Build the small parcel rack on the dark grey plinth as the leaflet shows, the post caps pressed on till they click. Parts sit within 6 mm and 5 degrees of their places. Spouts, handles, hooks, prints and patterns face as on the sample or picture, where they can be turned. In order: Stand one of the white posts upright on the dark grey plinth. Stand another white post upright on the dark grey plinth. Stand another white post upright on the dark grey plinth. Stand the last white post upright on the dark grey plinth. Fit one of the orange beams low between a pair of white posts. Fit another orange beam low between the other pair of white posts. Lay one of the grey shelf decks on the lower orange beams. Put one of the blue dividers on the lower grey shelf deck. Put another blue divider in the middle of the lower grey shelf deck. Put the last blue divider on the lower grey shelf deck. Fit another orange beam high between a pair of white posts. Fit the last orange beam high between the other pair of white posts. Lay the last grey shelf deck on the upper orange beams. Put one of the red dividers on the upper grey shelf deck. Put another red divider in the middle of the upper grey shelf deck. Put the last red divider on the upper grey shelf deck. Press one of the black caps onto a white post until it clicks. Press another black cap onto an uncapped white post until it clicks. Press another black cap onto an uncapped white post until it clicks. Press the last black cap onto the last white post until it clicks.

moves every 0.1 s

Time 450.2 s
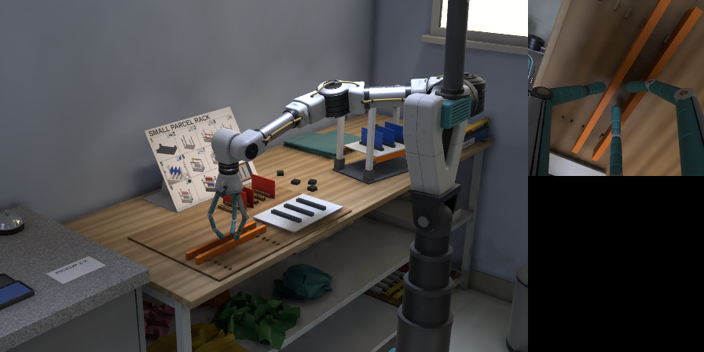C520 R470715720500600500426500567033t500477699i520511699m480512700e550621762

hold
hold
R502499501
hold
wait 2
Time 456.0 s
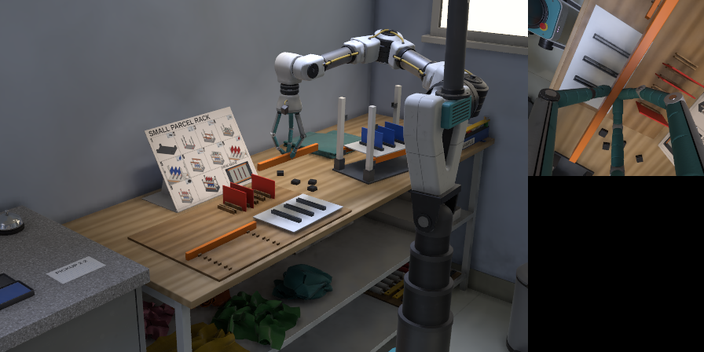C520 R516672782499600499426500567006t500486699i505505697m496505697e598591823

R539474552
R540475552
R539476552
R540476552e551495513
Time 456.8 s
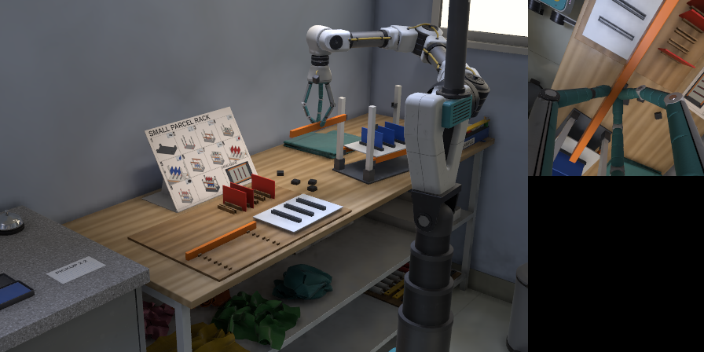C520 R544656821500600499427500568006t500486699i505505697m496505697e633588833

R540478553e542503503
R540479553e541502501
R540480553500501500500
R540481553
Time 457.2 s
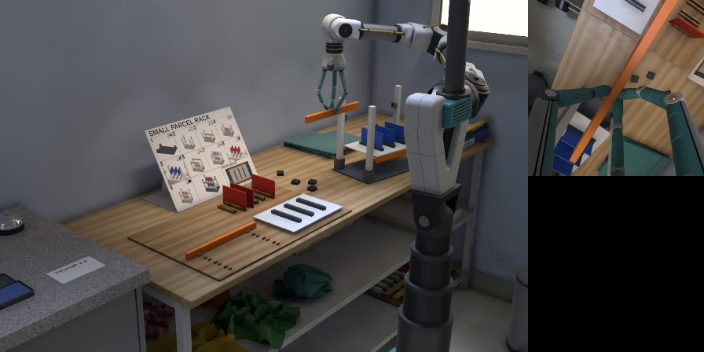C520 R558649840500600499427500569006t500486699i505505697m496505697e647589834

R541481553
R541482553
R541482553e523503498
R541483554501501499500e518501498
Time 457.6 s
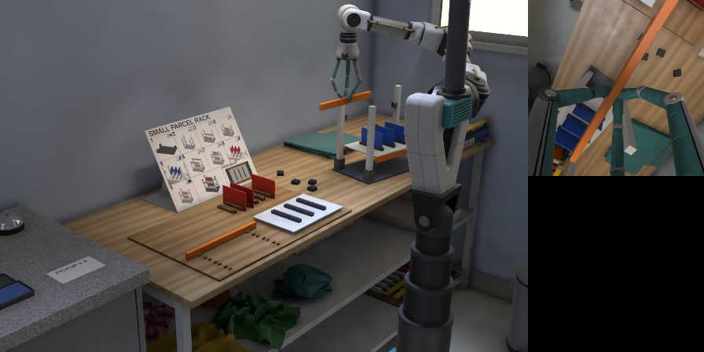C520 R570644856500600499428501569006t500486699i505505697m496505697e657592833

R541484555e515501498
R541486554e511503499
R541488554e508503499
R541489554e504503500
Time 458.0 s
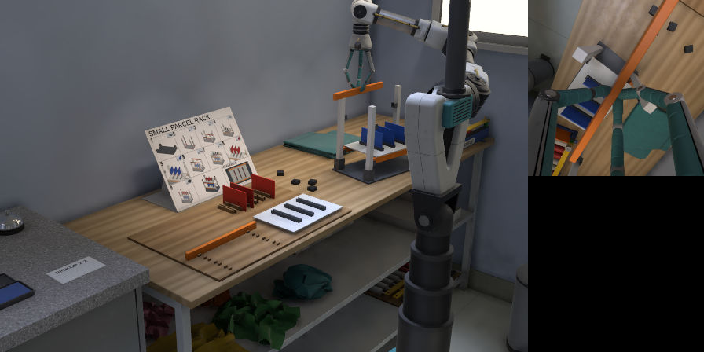C520 R585639877500600499428501570006t500486699i505505697m496505697e661592833

R542492554e499500501
R542495555
R542500554501501499500
R540506553
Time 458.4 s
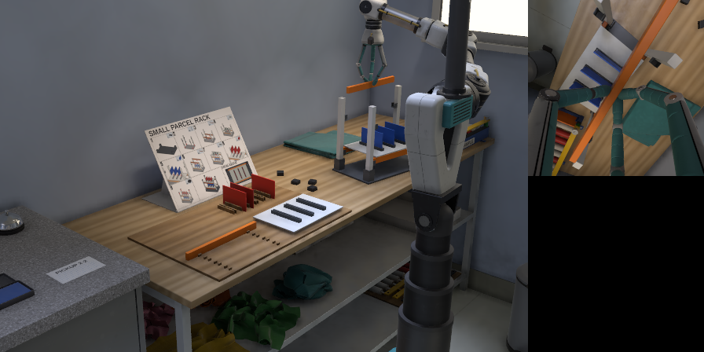C520 R599639897500600499429501570006t500486699i505505697m496505697e661592833

R534518544
R525531532
R515543518t500517494i485489492m515488492e501515503
R508551508e507519502
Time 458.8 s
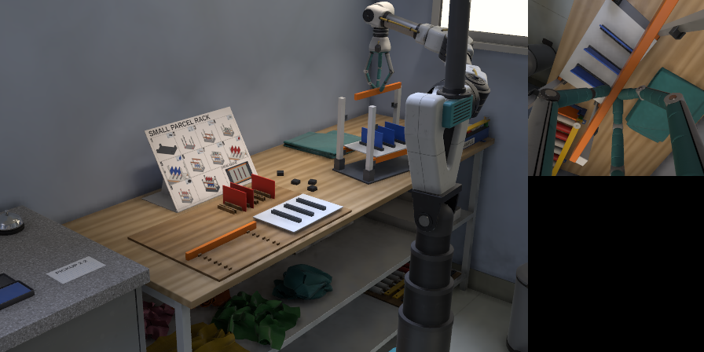C520 R607650908501600499429501570006t500486699i504506697m496506697e659595834

R503549501e507516502
R500539498
R500524497
Rt500518494
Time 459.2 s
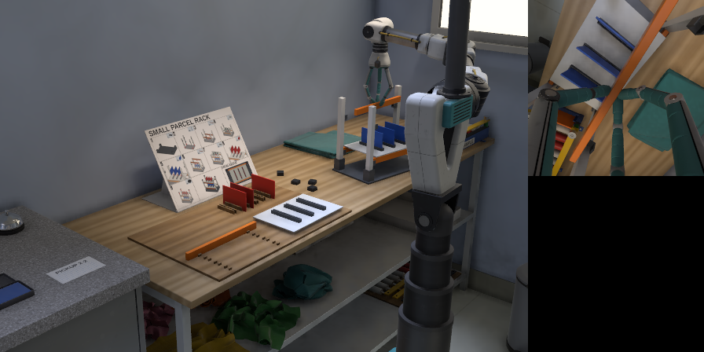C520 R608663908501600499429501570006t500486699i504506697m496506697e662600834

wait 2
Rt500517494
R500498498i486489493
R499498498
R496497500500501499500
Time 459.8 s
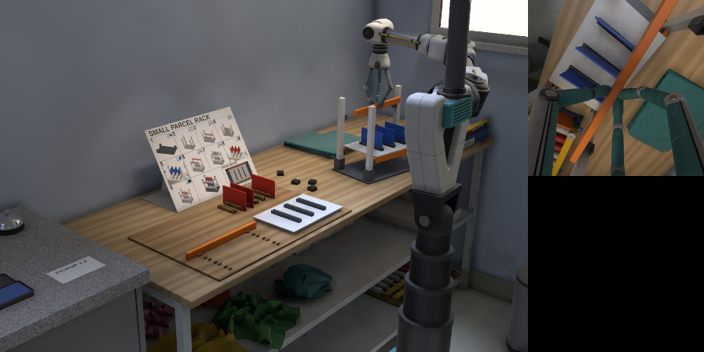C520 R608664908501600499429501570006t500486699i504506697m497506697e662600834

R492495503499502499500
R490495508500503499500
R489496512500503499500
R491498513500504499500
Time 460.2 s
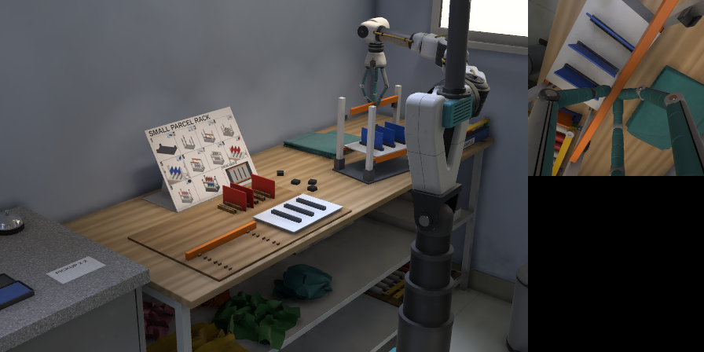C520 R605663912502600499431502572006t500486699i504506697m497506697e656599835

R493498512500506500500
R494499509501507500500
R495499506501507500500
R495503503501506500500
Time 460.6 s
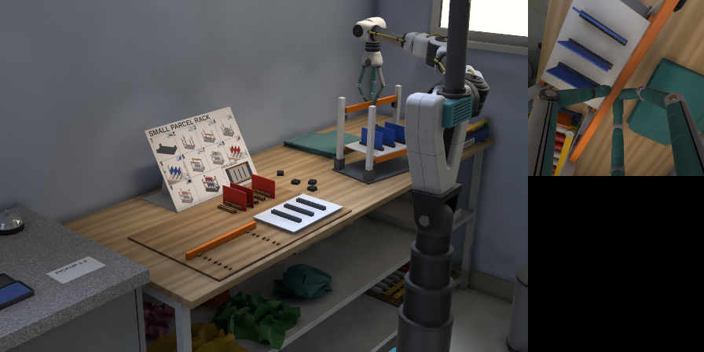C520 R602663916502600499437502578006t500486699i504506697m497506697e647599836

R496507501
R497511499
R499512498500501500500
R500511497
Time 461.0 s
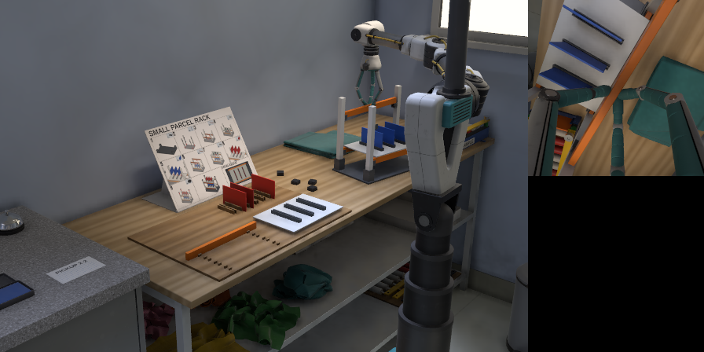C520 R601667916502600499439502579006t500486699i504506697m497506697e645601836

R501510497
R501506497
hold
hold
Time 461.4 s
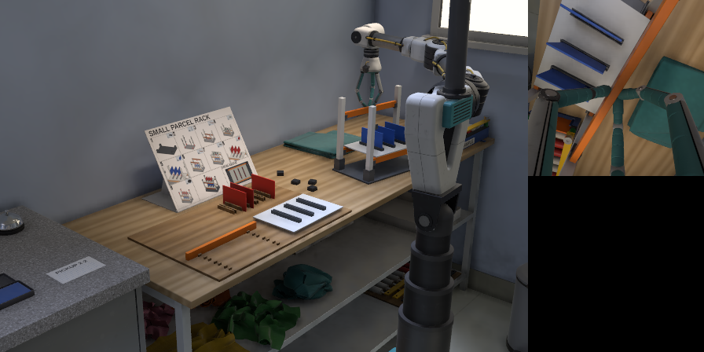C520 R601669916502600499439502579005t500486698i504506697m497506697e646602836

R500502498t500518494i485488493
hold
hold
R501499498
hold
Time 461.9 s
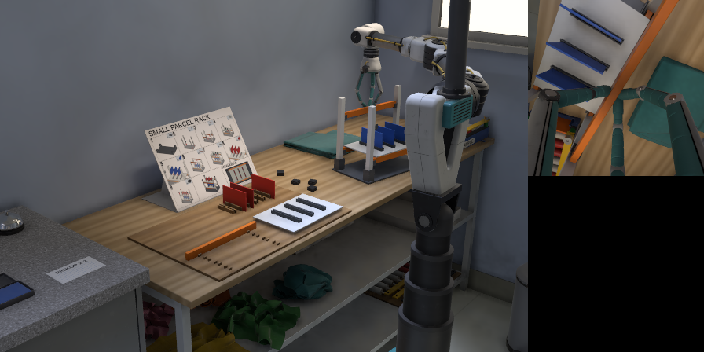C520 R601669916502600499439502579005t500486699i504506697m497506697e645602836

hold
Ri485488492
R501498497
hold
hold
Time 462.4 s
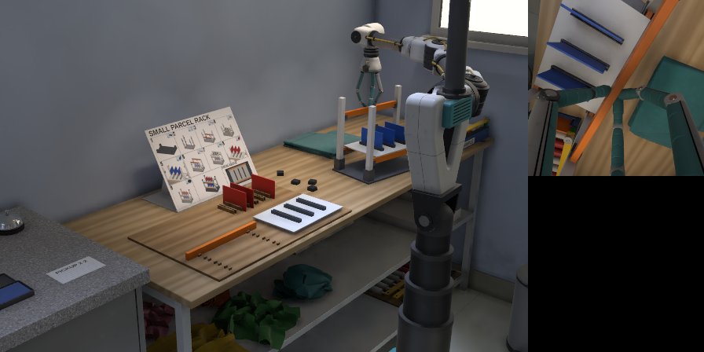C520 R601669916502600498439503579006t500486699i505506697m497506697e645602836

Ri486488492
Rm514487492
hold
Ri487488493m513488492
hold
Ri488488493
Rt500511497i494493496m506492496
Rt500502500i502499500m498499500
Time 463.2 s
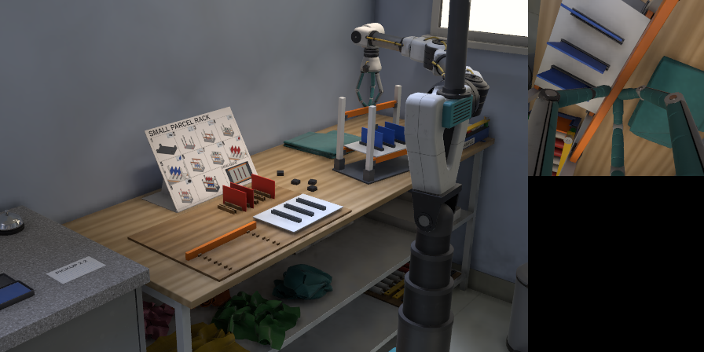C520 R601669916502600498439503579006t500486699i505506697m496506697e646602836

Rt500499500i504500500m496500500
Rt500499499i505500500m495501500
Rt500498499i504500500
Ri503501500m497501500
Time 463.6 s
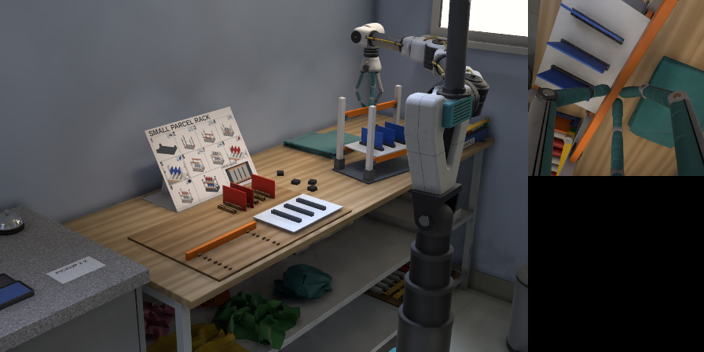C520 R601669917502600498439502579013t500483698i509507697m492507697e646602836

Rt500493500i509505501m491504501
Rt500493501i510505502m489504502
Rt500496501i508503502m491503502
hold
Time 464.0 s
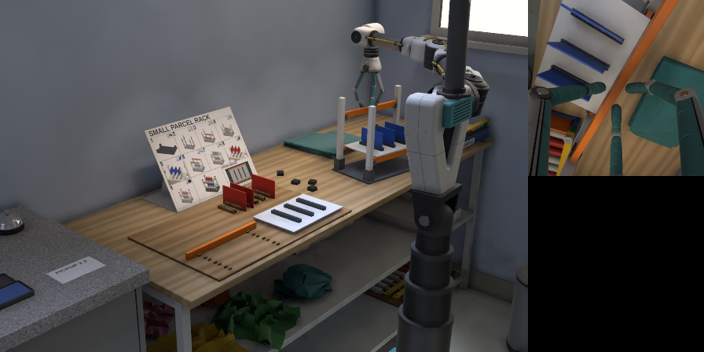C520 R601669916502600498439502579032t500476699i519512699m481511699e646602836

hold
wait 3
R500498496
R500498495
R500498495
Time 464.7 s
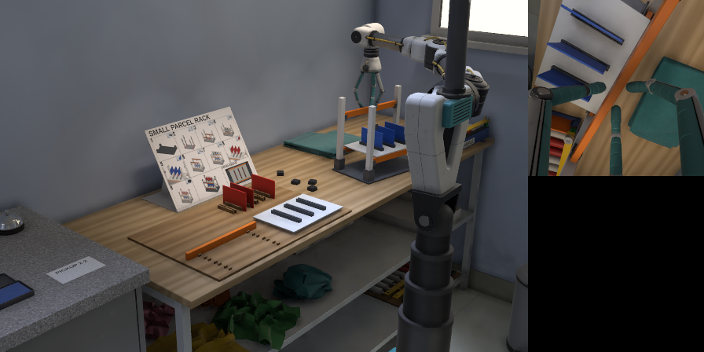C520 R601669916502600498439502579033t500477699i520512699m480512699e646602836

hold
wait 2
R500496497
R500493497
R500484497
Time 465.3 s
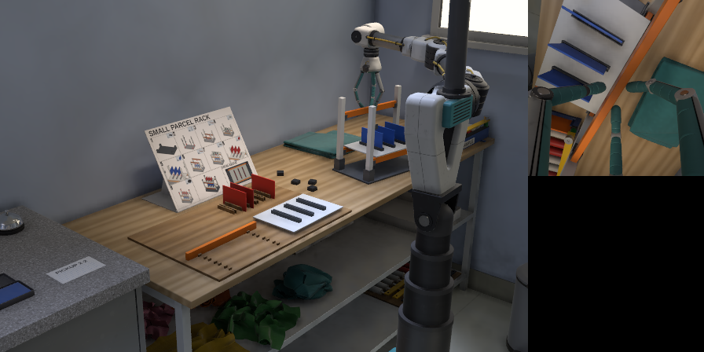C520 R601668916502600498439503579033t500477699i520512699m480512699e647601836

R500477497
R500476497
R500480497
hold
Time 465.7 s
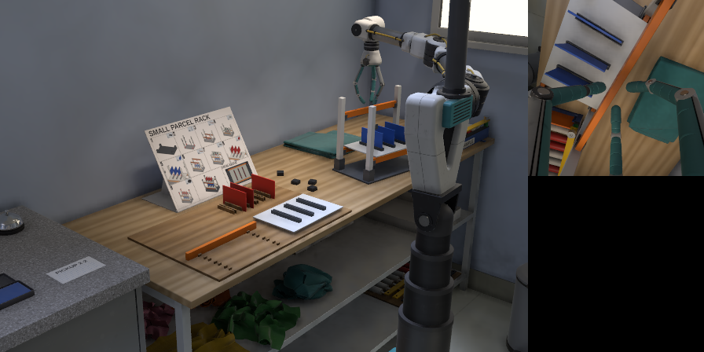C520 R601661916502600499439502579033t500477699i520512699m480512699e645599836

hold
R501497497
hold
hold
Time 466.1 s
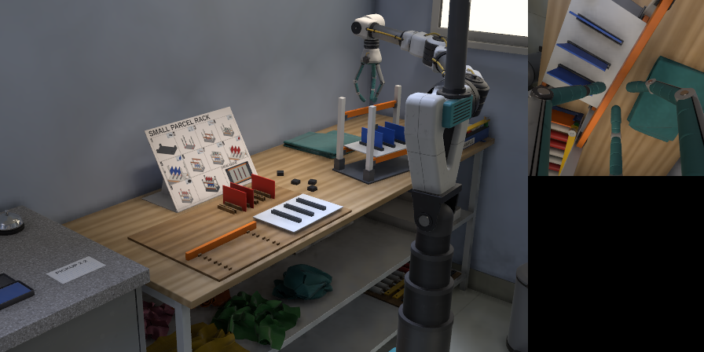C520 R601660916502600498439502579033t500477699i520512699m480512699e645599836

hold
B500504500
B501516500
B503528500
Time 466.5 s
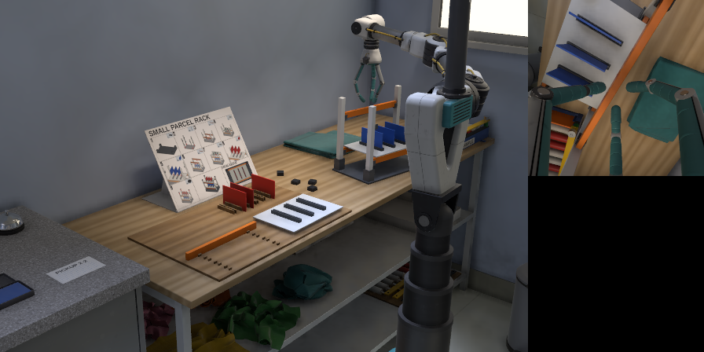C520 R600661915502600498439503579033t500477699i520512699m480512699e643598834

B503532500
B502525501
R499497494
hold
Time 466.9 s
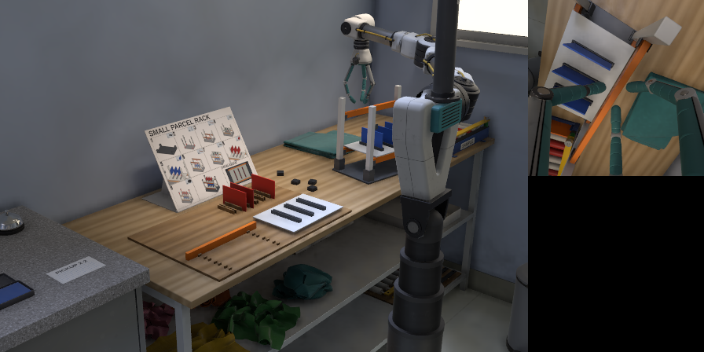C520 R590659905503600499439502579033t500477699i520512699m480512699e636598826

hold
hold
hold
R497495495
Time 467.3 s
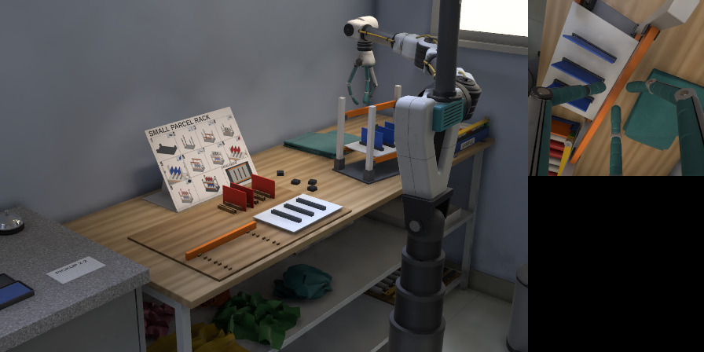C520 R593661908502600498439503579033t500477699i520512699m480512699e636599828

hold
hold
hold
hold
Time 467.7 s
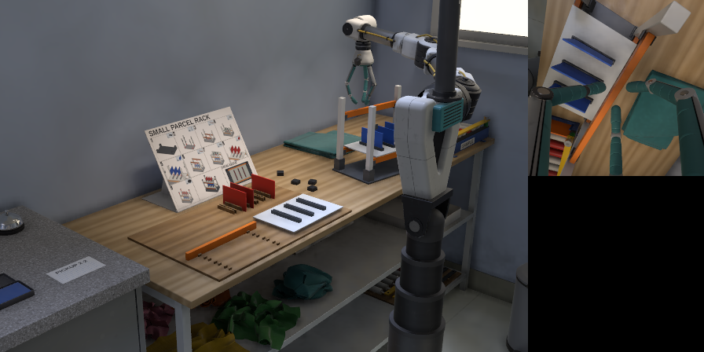C520 R592660907502600499439502579033t500477699i520512699m480512699e636598827

hold
hold
hold
R501492497
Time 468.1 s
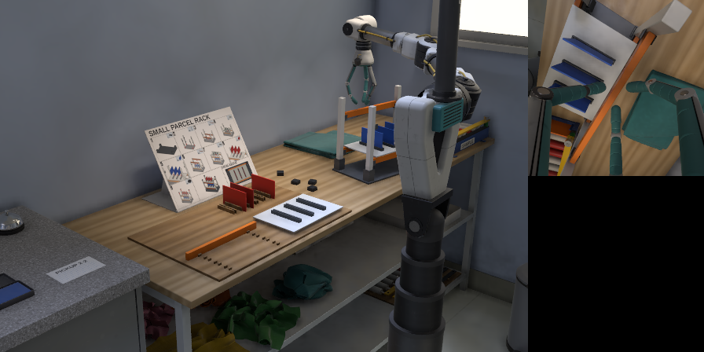C520 R592660907502600498439502579033t500477699i520512699m480512699e636599827

R500483496
R497469493
R493459486
R483457473500499500500
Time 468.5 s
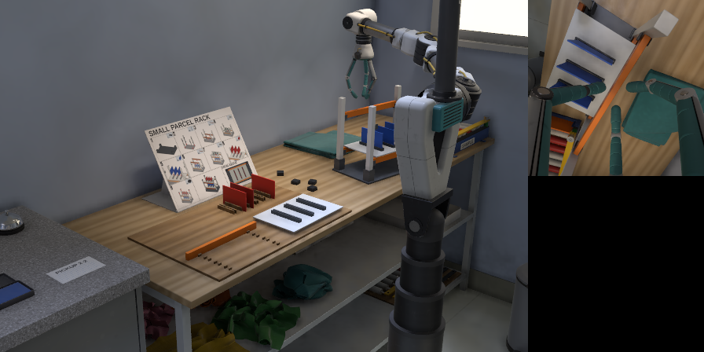C520 R592654907502600498439502579033t500477699i520512699m480512699e635596827

R474462460
R467472450500498500500e515490497
R463482445
R461492442500498500500
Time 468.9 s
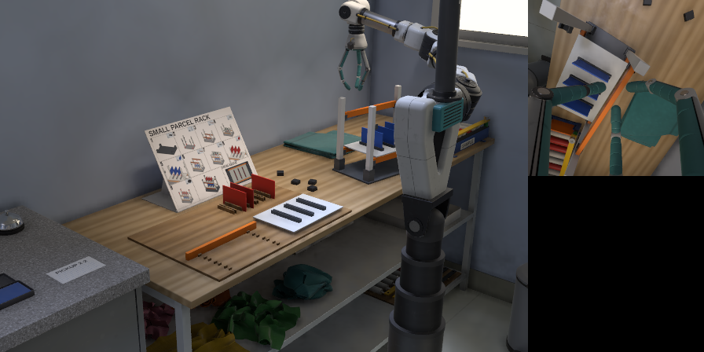C520 R581642892502600499438502578033t500477699i520512699m480512699e641592826

R460498441
R459503441
R459506441499498501500e498500500
R460508441
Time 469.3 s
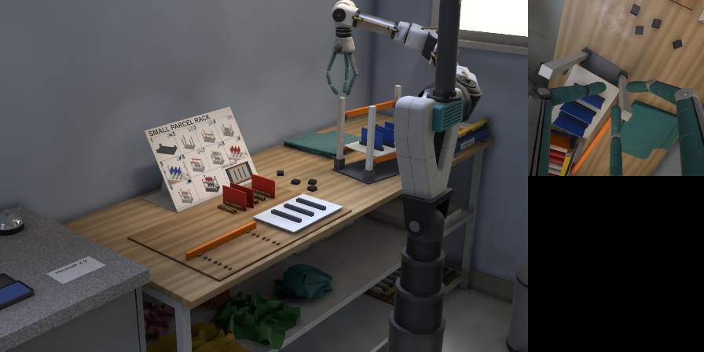C520 R567643873502600500436502577033t500477699i520512699m480512699e642592826

R460510442499498501500
R460511442
R460513443500498500500
R461515443e482499500
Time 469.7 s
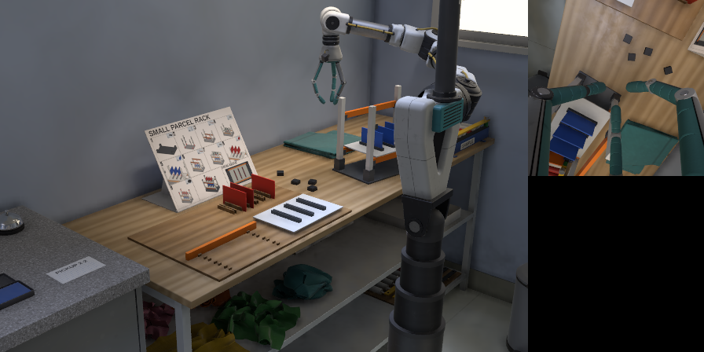C520 R554647854502600500435501576033t500477699i520512699m480512699e638592826

R461515443500498501500
R461516443
R461517444499498501500
R461518444e470500498
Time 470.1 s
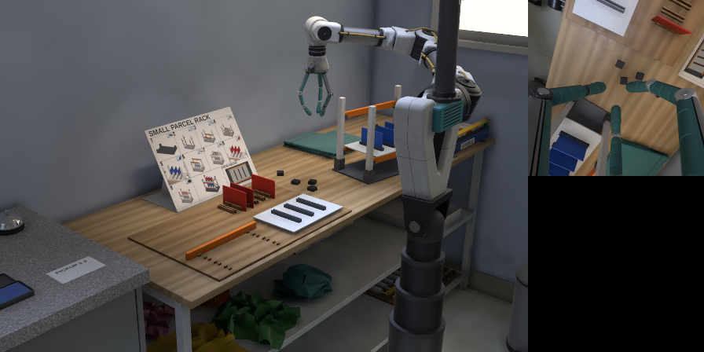C520 R540653835501600500433501575033t500477699i520512699m480512699e630592826

R461519444
R462519444500498500500
R462520444500498501500
R462521445500498501500
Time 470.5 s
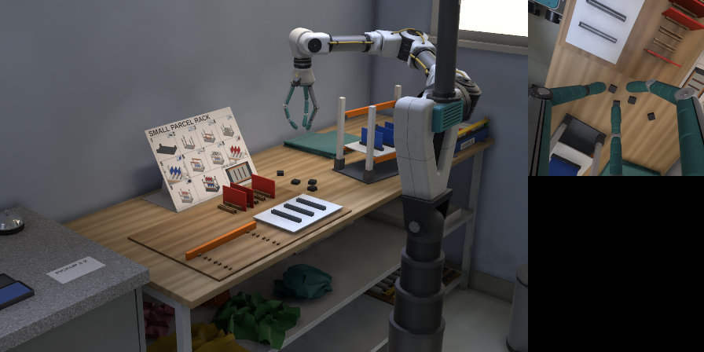C520 R529659819502600500432501573033t500477699i520512699m480512699e617592824

R462522445e459504491
R462522445500498501500
R462522445
R462523445500498501500
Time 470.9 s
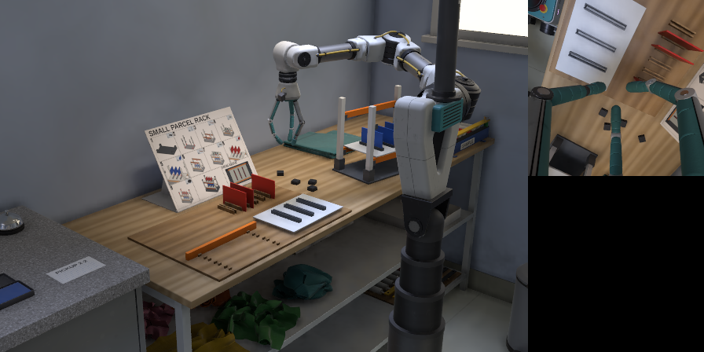C520 R514667799501600500430501572033t500477699i520512699m480512699e602593820

R462524445
R462524445500498501500e454510479
R463525446e454509476
R463525446500498501500
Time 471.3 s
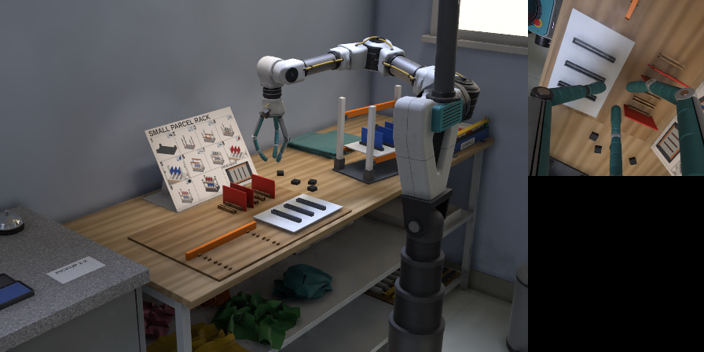C520 R503675783501600500429501571033t500477699i520512699m480512699e586596813

R463526447
R463527446
R463527447500499501500
R464528447500498501500e458520463
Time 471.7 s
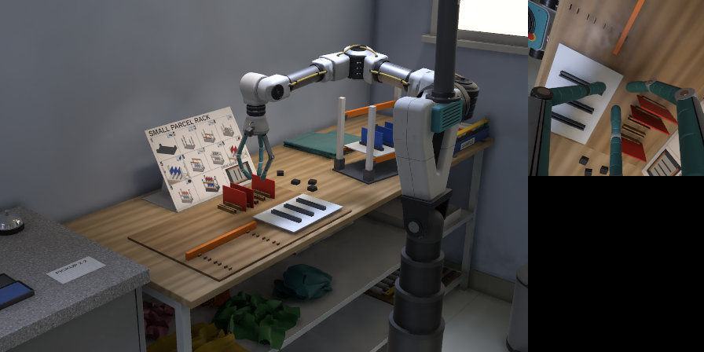C520 R488685763501600500428501570033t500477699i520512699m480512699e570602802

R464529447500498501500e459519459
R464530448500498501500e462520457
R464531448e463522453
R465533449500498501500e465525450
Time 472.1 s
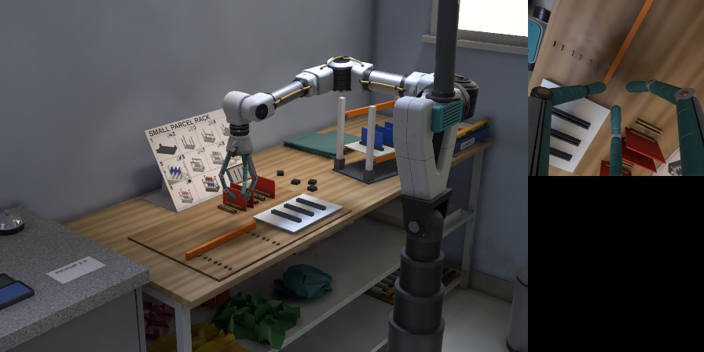C520 R476696746501600500427501568033t500477699i520512699m480512699e556608787

R466535451e469527448
R470537455e472530448
R475538462500499501500e479529453
R483533474e486524465
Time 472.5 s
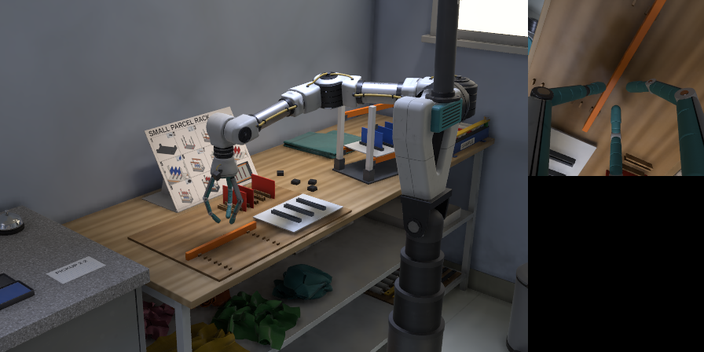C520 R465708730501600500426501567033t500477699i520512699m480512699e546617770

R491526487
R497515495
hold
hold
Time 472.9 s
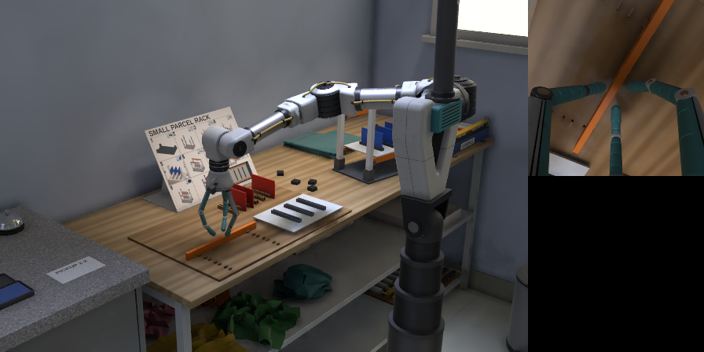C520 R463715727500600500425500567033t500477699i520512699m480512699e545622765

hold
R501499500
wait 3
R501499501
hold
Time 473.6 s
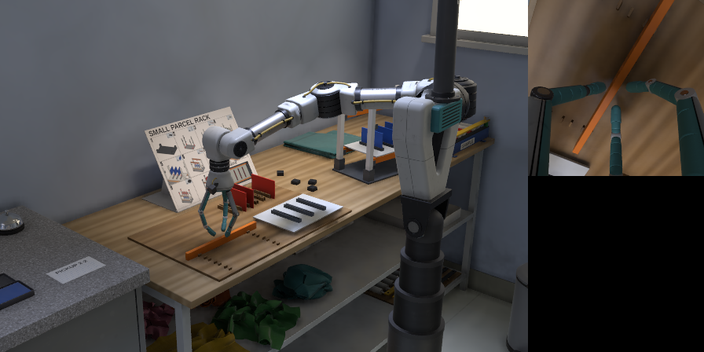C520 R463715727500600500425500567033t500477699i520512699m480512699e545622765

R501500501
hold
hold
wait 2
R501500499501500500500
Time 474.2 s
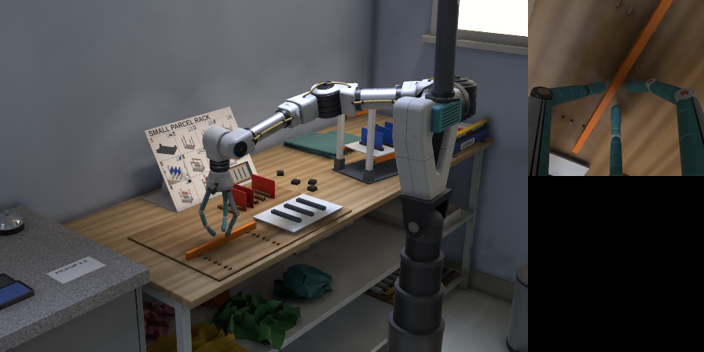C520 R463716728500600500425500567033t500477699i520512699m480512699e545622765

R501502499
R501504499
R501505499
R501505499
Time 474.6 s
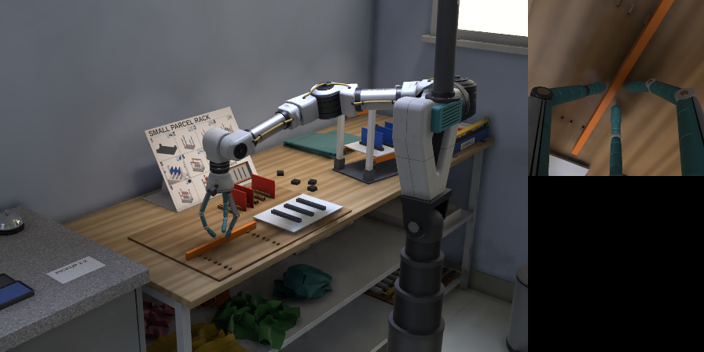C520 R463717728500600500425500567033t500477699i520512699m480512699e545623765

R501505499
R501506499
R501506499
R501505499
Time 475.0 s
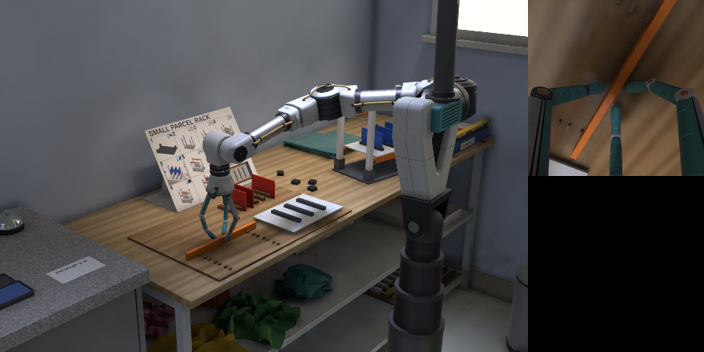C520 R463719728500600501425500567033t500477699i520512699m480512699e545624764

R501503499
hold
hold
hold
Rt500502500i499499500m501499500
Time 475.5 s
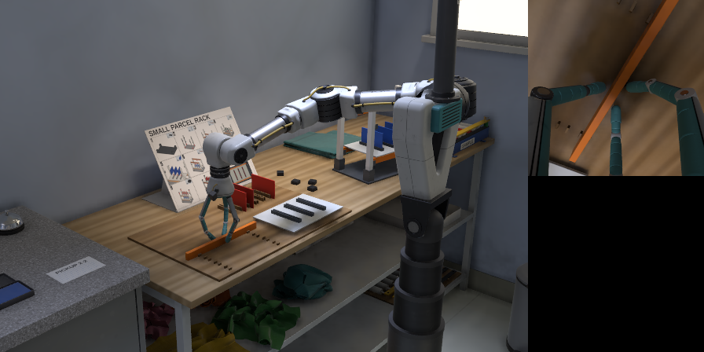C520 R463720728500600501425500567033t500477699i520512699m480512699e545625764

Rt500507500i494496500m506497500
Rt500511500i490494500m510495500
Rt500505498i493496498m507496498
Rt500514495i483490493m517490493
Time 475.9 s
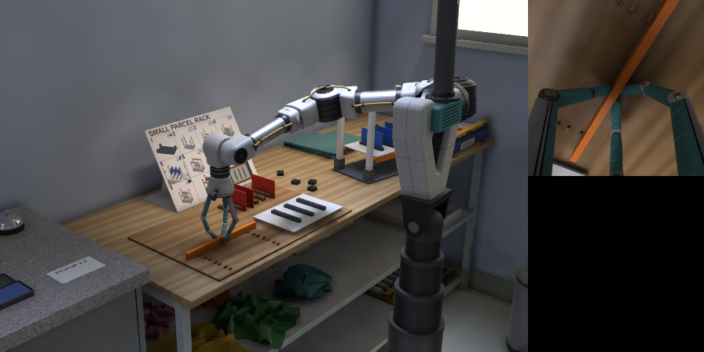C520 R463720728500600501425500567016t500485699i512508699m488508699e545625764

Rt500522491i474484487m526484487
Rt500526489i475483487m525483487
Rt500526490i476483487m523483487
hold
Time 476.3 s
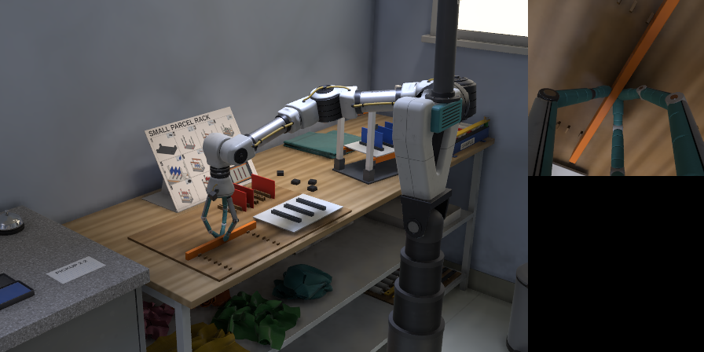C520 R463720728500600500425500567005t500487698i504506696m496506696e545625764

hold
R500492500m523483487
R501483500
R504467504
R509454509e507470521
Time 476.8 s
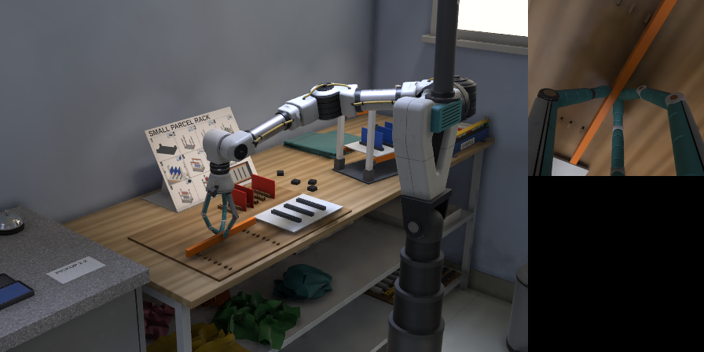C520 R463716728500600501425500567005t500487698i504506696m496506696e545622766

R519447518500501500500
R527446527
R535449534500502500500
R538452538500502500500
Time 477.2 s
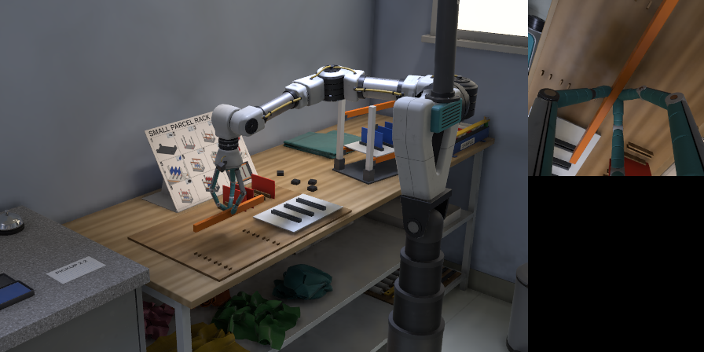C520 R471699736499600501426499567005t500487698i504506696m497506696e551610779

R541457540499503499500e536471549
R542460542i477487488m523487489
R542463543500502499500t500493504i506504504m493504504
R537470536500502499500t500497502i500500501m499501502
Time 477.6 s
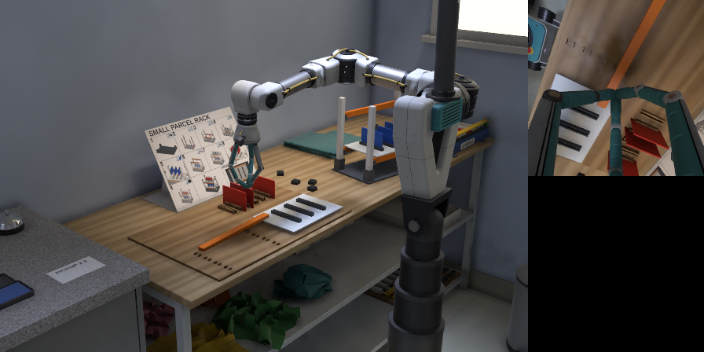C520 R484685750499600500428499569000t500494696i505502696m496502696e564601796

R523481522t500493503i505504503m494504503
R510491509t500497502i504503502
hold
hold
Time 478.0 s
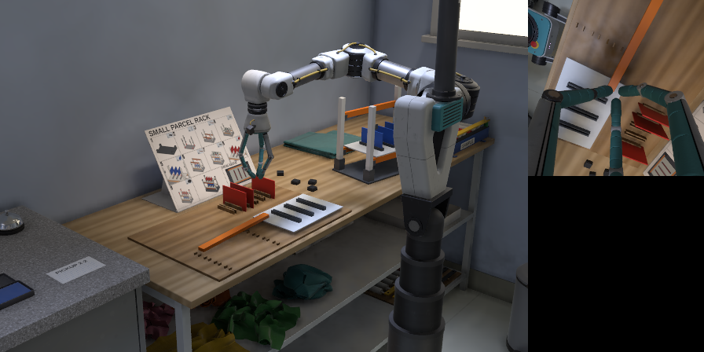C520 R490680757500600500429500570010t500488700i510506699m490506699e570599802

R497503496t500499500i502501500m499501501
R494509494t500493500i506504500m494503501
R487519488500499500500t500488500i511506500m489506500
R480529483500498500500t500485500i514508500m486508500
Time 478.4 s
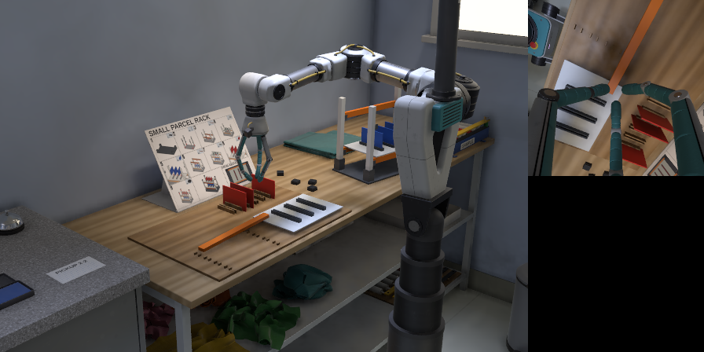C520 R489682756500600500429500570020t500483700i514508699m486508700e568600800

R475538478t500484500i515508500m485509500
R471544476500498500500i510506500m490506500
R470547476500498500500e474528469
R471548477500497501500
